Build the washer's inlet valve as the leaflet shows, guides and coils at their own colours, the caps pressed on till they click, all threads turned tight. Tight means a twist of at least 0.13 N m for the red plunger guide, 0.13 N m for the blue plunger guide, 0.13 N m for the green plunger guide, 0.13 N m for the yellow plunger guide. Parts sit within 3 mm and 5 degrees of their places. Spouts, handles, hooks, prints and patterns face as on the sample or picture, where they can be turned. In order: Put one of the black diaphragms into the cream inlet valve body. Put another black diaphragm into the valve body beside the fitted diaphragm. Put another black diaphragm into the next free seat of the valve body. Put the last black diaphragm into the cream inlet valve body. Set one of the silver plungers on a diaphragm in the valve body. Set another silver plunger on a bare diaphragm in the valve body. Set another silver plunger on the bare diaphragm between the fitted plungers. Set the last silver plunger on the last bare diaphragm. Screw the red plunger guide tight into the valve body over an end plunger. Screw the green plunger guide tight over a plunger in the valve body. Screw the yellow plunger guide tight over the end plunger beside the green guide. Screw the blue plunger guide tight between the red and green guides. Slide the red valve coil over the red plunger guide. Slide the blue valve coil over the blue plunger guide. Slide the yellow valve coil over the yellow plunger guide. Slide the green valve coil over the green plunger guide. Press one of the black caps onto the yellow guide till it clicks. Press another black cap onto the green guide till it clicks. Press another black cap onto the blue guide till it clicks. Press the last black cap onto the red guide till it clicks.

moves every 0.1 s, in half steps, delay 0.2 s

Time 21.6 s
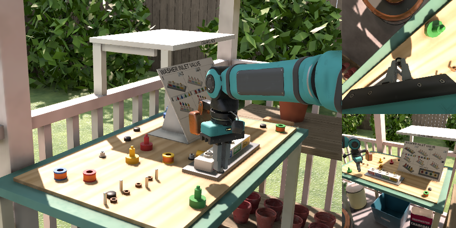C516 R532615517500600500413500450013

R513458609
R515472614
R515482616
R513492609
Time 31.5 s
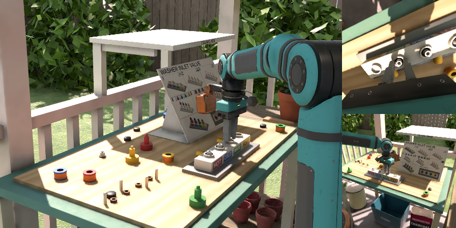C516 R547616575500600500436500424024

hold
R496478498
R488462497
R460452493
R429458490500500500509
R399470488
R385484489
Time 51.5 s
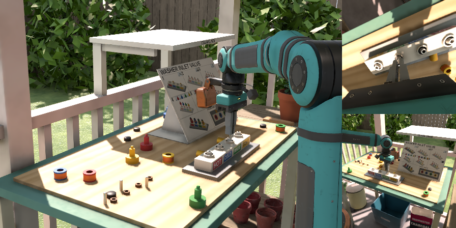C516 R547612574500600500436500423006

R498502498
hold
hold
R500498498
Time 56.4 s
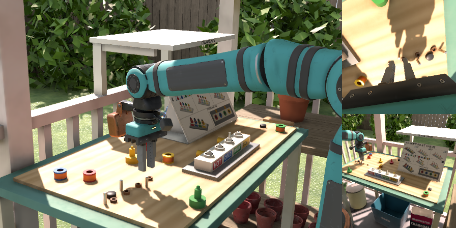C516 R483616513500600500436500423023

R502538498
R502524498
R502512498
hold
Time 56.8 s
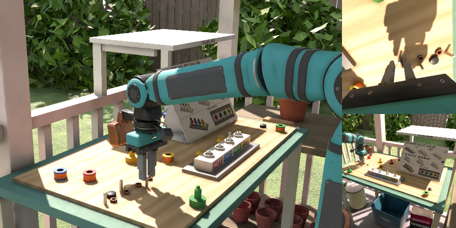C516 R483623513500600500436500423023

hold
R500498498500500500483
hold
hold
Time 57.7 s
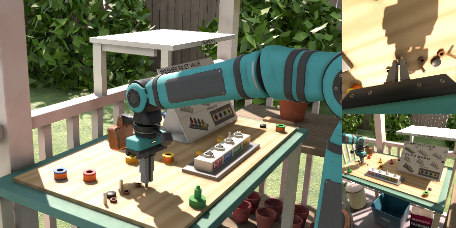C516 R483625513500600500436500423006

hold
R502476498
R506452502
R523424514
R546412530
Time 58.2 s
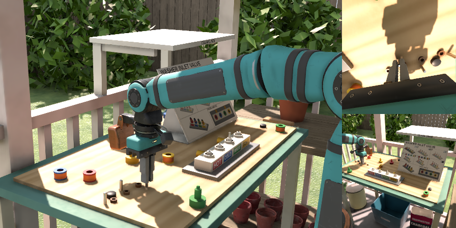C516 R483625513500600500436500423006

R569412546
R584422555
R593440562
R601454568
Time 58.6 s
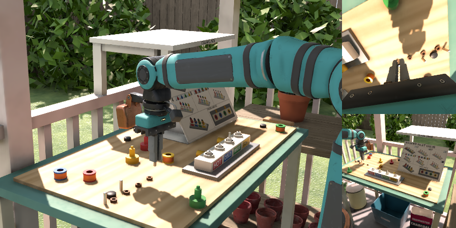C516 R490610518499600500436499423006

R604470573
R606482573
R605492571
R597502564
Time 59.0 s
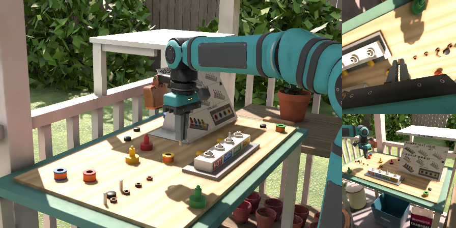C516 R511600532499600500436499423006

R571518546
R540532525
R515528509
hold
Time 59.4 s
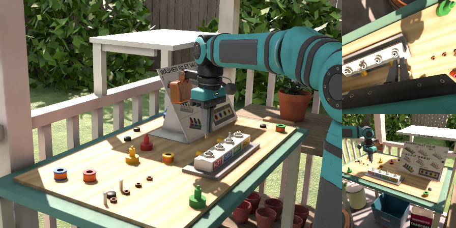C516 R526600542499600500436499423006

R500500498
hold
hold
hold
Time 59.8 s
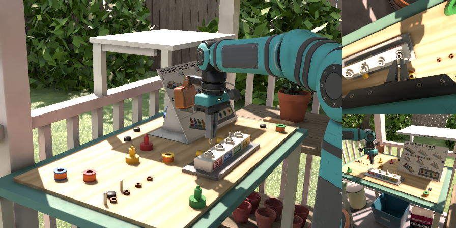C516 R528604543500600500436500423006

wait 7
R498510498
R498524496
R500530496
R502528496
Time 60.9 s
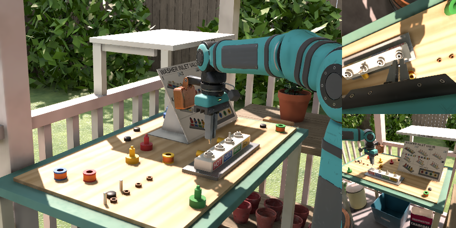C516 R527605543500600500436500423006

R500522498
R500520500
R500518498
R500514498
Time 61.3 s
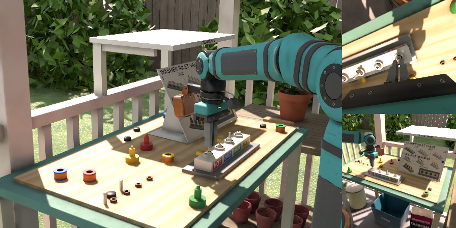C516 R527611543500600500436500423006

R500508498
hold
hold
hold
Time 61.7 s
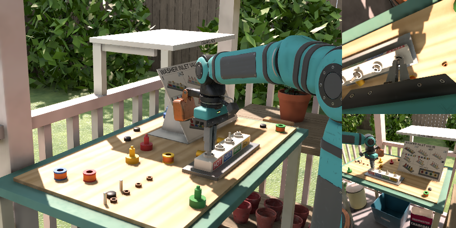C516 R527614543500600500436500423006

R500498498500500500513
hold
hold
hold
hold
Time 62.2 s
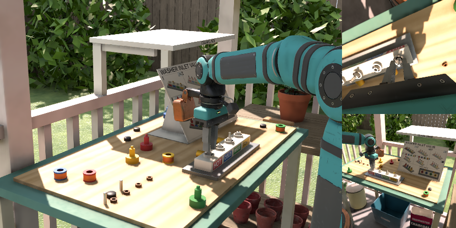C516 R527614543500600500436500423019

hold
R500478498
R496460496
R478446480
R455448460500500500504
R429462440
R413480429
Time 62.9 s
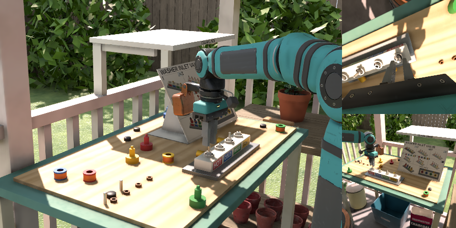C516 R526608542500600500436500423019

R406494422500500500500
R404500420
R404502420
R404504422
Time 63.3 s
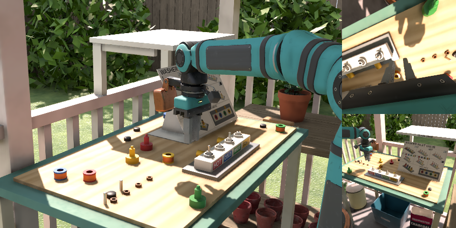C516 R511603530500600500436500423023

R404504422
R404506420
R404508420
R406510420
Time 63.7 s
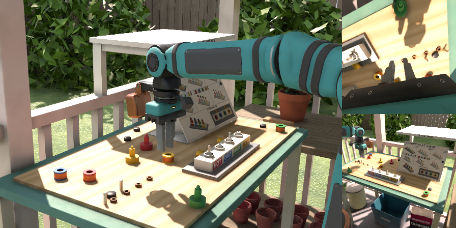C516 R493604516500600500436501423023

R406514422
R406520422
R410530426
R421538433
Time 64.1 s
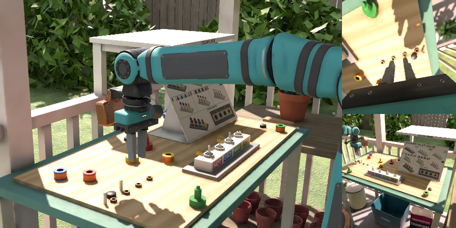C516 R475606501500600501436501423023

R446544453
R470542473
R491528491
hold
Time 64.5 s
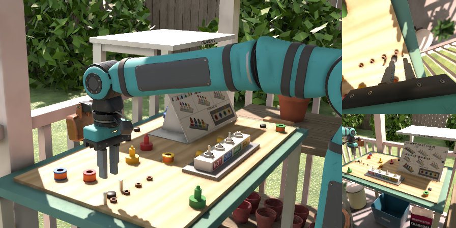C516 R460613489500600500436501423023

hold
R502498498500500500500
hold
hold
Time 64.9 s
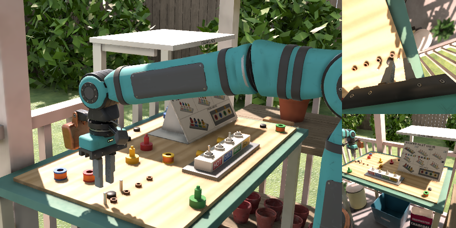C516 R458616488500600500436500423023

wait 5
R504498500
hold
hold
hold
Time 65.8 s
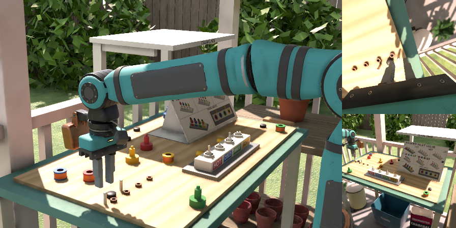C516 R459616488500600500436500423023

R502516500
R504532500
R502542500
R502536500
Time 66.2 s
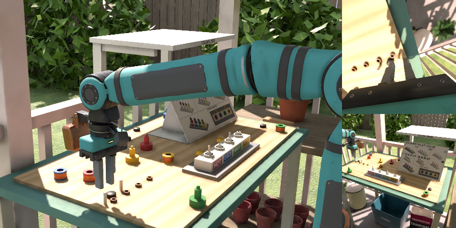C516 R459618488500600500436500423023

R502524500
R502510498
R502502498
hold
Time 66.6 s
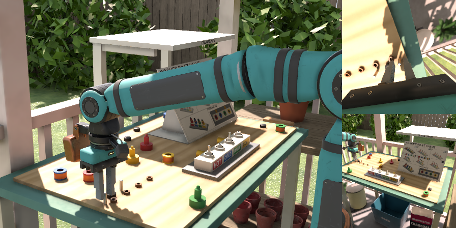C516 R459625489500600500436500423023

R502498500500500500483
hold
hold
hold
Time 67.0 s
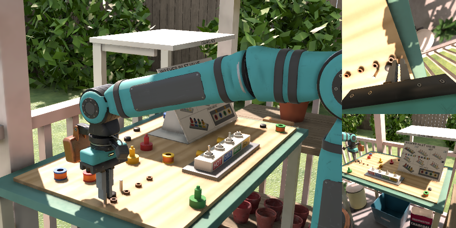C516 R459625489500600500436500423007

hold
R502498498500500500497
hold
hold
R504476500
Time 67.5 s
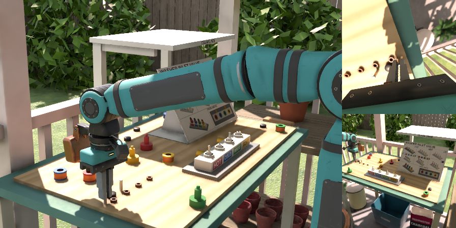C516 R459625489500600500436500423006

R508452505
R524426520
R547416540
R569422560
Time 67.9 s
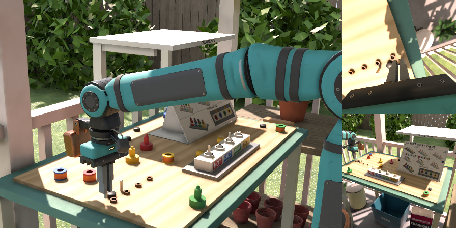C516 R460618490500600500436500423006

R584436573
R590452580
R594464584
R597472584
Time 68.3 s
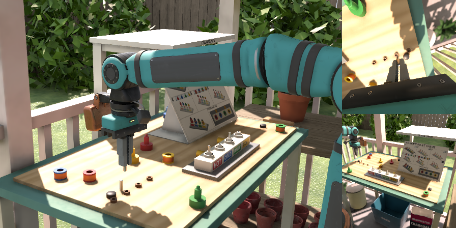C516 R474606502500600500436500423006

R599478586
R599482586
R597486586
R597488586
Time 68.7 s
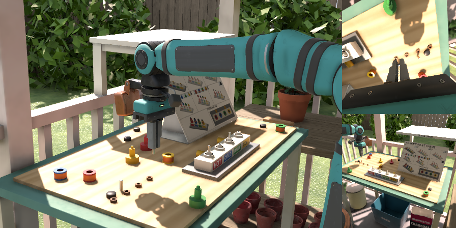C516 R490602516500600499436499423006

R599490588
R599490588
R599492588
R597494588
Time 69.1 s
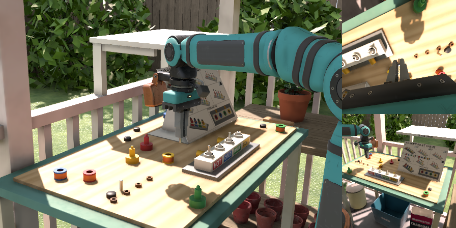C516 R508599533500600500436499423006

R597494586
R596500584
R588508577
R564524555
